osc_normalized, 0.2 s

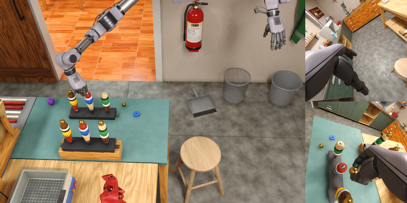R 359 -727 241, -16 -12 -98, 79 58 -20, 21, tips 14 27 124, 22 64 125, 5 63 125, -12 43 56, -28 40 51. L 418 341 433, 0 0 -100, -100 0 0, 96, tips 15 12 123, 26 -105 124, 5 -106 125, -16 -106 122, -40 -102 103. Base. Camera 1669 -508 1482, -67 10 -73, 19 98 -5

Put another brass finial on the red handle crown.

[-0.055, 0.086, -0.009, 0.000, 0.000, 0.042, 0.87, 0.000, 0.000, 0.000, 0.000, 0.000, 0.000, 0.000, 0.000, 0.000, 0.000, 0.000, 0.000, 0.000, 0.000, 0.000, 0.000, 0.000, 0.000, 0.000, 0.000, 0.000, -1.00, 0.000, 0.000, 0.000, 0.000, 0.000, 0.000, 0.000, 0.000, 0.000, 0.000, 0.000, 0.000, 0.000, 0.000, 0.000, 0.000, 0.000, 0.000]
